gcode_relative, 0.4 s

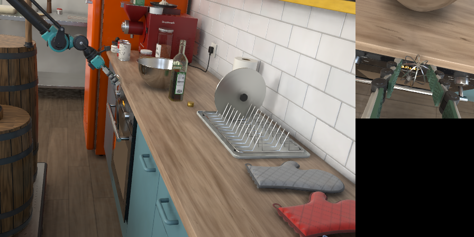R 166 584 936, 0 71 -70, 100 0 0, 47. Camera 2014 325 1469, -89 30 -35, 27 95 13

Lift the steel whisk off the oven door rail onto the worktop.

G91 G1 X3.8 Y-9.6 Z96.2 A-0.7 B-0.8 C0.8 S38.0
